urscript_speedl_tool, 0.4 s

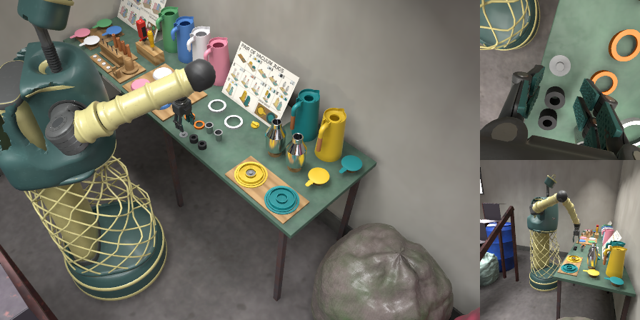R -296 1578 1641, 1 100 1, 70 -1 71, 56. Base. Camera 1665, -1 75 66, 100 1 0

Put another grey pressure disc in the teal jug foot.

speedl(in_tool([0.044, -0.003, 0.043, 0.00, -0.02, -0.10]), a=5)
rq_move(128)
set_base([0.000, 0.000, 0.000])
